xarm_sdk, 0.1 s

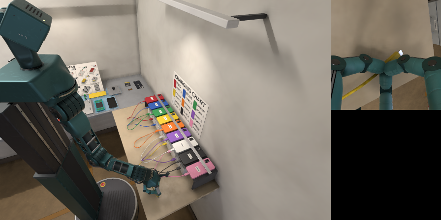R 438 -145 38, 20 -29 -94, -44 -88 17, 0, tips 0 -10 137, 5 3 134, -9 5 137. Base. Camera 445 -524 1016, 5 74 -67, 100 -4 3
arm.set_servo_cartesian([437.7, -145.3, 37.8, 169.4, -17.7, -23.5])
arm.set_gripper_position(3)
arm.move_thumb(0.0, -9.6, 136.6)
arm.move_index(5.2, 3.0, 134.4)
arm.move_middle(-8.6, 5.0, 136.9)
base.move(0.0, 0.0, 0.0)

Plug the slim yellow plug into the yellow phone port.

arm.set_servo_cartesian([410.8, -105.3, 54.3, 171.8, -12.8, -17.7])
arm.set_gripper_position(23)
arm.move_thumb(0.0, 5.3, 125.3)
arm.move_index(-11.8, -7.0, 119.4)
arm.move_middle(11.4, -7.0, 117.8)
